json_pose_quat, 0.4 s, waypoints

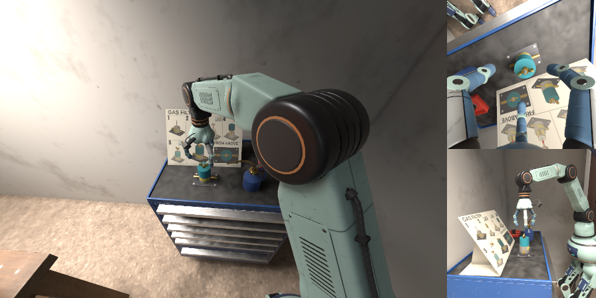R 511 191 173, 0 1 -100, 92 40 0, 96, tips 0 -57 147, 48 28 147, -48 28 147. Base. Camera 55 195 589, 75 -14 -65, -18 -98 0
{"arm": {"position": [0.511, 0.191, 0.173], "rotation": [0.002, -0.549, -0.836, -0.004], "gripper": 0.096, "thumb": [0.000, -0.057, 0.147], "index": [0.048, 0.028, 0.147], "middle": [-0.048, 0.028, 0.147]}, "base": [0.000, 0.000, 0.000]}

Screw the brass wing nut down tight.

{"arm": {"position": [0.453, 0.170, 0.238], "rotation": [0.003, -0.549, -0.836, -0.002], "gripper": 0.101, "thumb": [0.000, -0.059, 0.146], "index": [0.051, 0.029, 0.146], "middle": [-0.051, 0.029, 0.147]}}
